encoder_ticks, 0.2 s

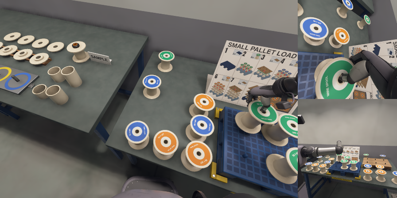R joints 127 89 60 103 -85 -79 -17, 418 -378 187, -26 -20 -95, 82 47 -32, 18, tips 12 14 104, 17 45 105, 3 44 104, -11 38 102. Torso joints 713. Base. Camera 122 2 635, 57 4 -82, 7 -100 0
3495,3065,2728,3220,1080,1154,1850,18,12,14,104,17,45,105,3,44,104,-11,38,102,713,0,0,2048

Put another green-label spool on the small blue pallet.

3495,3061,2728,3219,1081,1155,1852,2,11,30,102,17,39,103,4,38,101,-11,38,102,713,0,0,2048
